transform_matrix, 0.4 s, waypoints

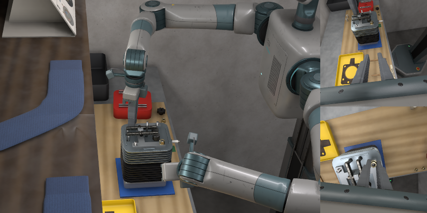R 587 -56 232, 1 0 -100, -36 -93 0, 16. L 502 323 326, 0 -71 -71, -100 0 0, 24. Base. Camera 796 1455 1394, -16 -80 -58, -99 15 6
right matrix: 0.935 -0.356 0.007 0.587 -0.356 -0.935 -0.004 -0.056 0.008 0.001 -1.000 0.232; gripper: 0.016
left matrix: -0.002 -1.000 -0.001 0.502 -0.708 0.002 -0.707 0.323 0.707 -0.001 -0.708 0.326; gripper: 0.024
base: 0.000 0.000 0.000

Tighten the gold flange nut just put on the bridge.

right matrix: 0.924 -0.381 0.006 0.587 -0.381 -0.924 -0.003 -0.056 0.007 0.000 -1.000 0.232; gripper: 0.000
left matrix: -0.002 -1.000 -0.001 0.502 -0.708 0.002 -0.706 0.323 0.706 -0.001 -0.708 0.326
